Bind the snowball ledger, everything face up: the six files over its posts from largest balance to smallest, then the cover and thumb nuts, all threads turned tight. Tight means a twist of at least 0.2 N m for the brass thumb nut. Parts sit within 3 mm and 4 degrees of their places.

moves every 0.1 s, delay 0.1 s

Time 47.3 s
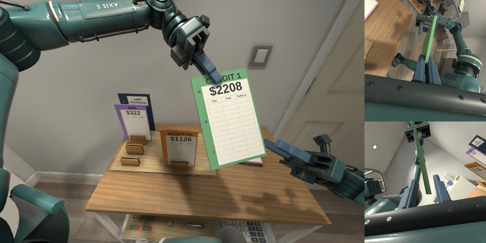C537 R552563309412459523489566575033e625576225 L521535328563562454511434426005e421511316 E517537

R492493502
R484485505501500500500
R478483507
R477485507
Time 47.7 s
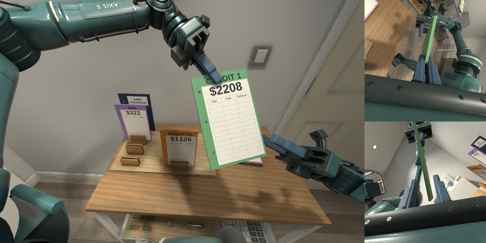C537 R548559310412458523489565575033e625577227 L521535329563563454511434425005e421511316 E517537

R481490505
R486493503
R493497502
hold
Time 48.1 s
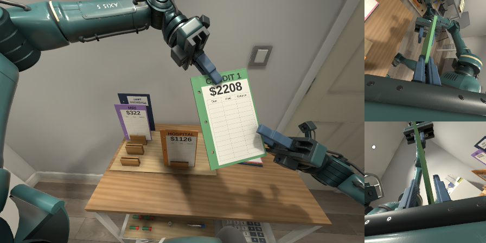C537 R540554312412458523489565575033e623579233 L521535329563563454511434425005e421511316 E517537

R500500500
R500500500500500500467
hold
hold
hold
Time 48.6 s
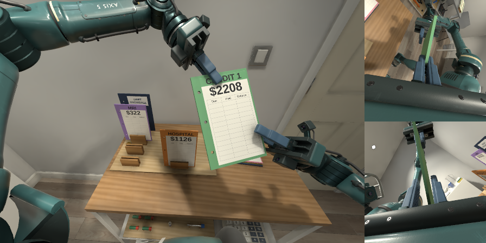C537 R540554313412459523489565575020e623579233 L521535329563563454511434425005e421511316 E517537

hold
hold
hold
hold
L500500500500499501514
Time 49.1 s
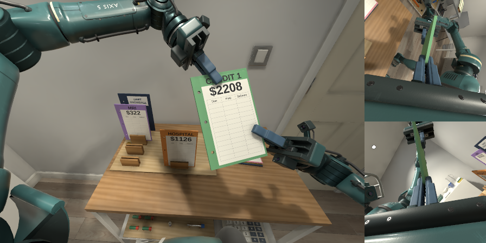C537 R540554313412458523489565575004e623579233 L521535328563562454511434426005e421511316 E517537

hold
hold
hold
L499499501500500500514
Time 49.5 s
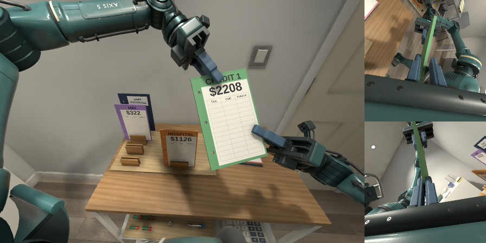C537 R540555313412459523489565575004e623579233 L521535329563563454512434426019e421511316 E517537

L492493505
R501500501 L485486510
R506506506497501500500 L482482512
R512514513494503499500 L483484512501500500500
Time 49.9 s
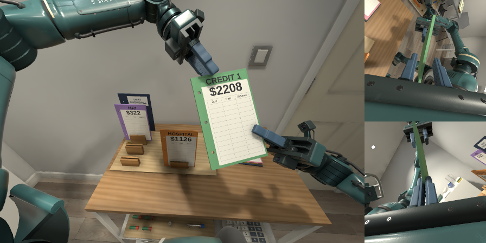C537 R540555313412459523489566575004e623579233 L516531332563562454512434426033e420511315 E517537

R520524521490506499500 L487498509504501500500e497497497
R525530527487507499500e502497499 L491515506507503501500
R528532530486508499500e501496502 L491529505510504503500
R528532531486508498500 L488537507513505503500
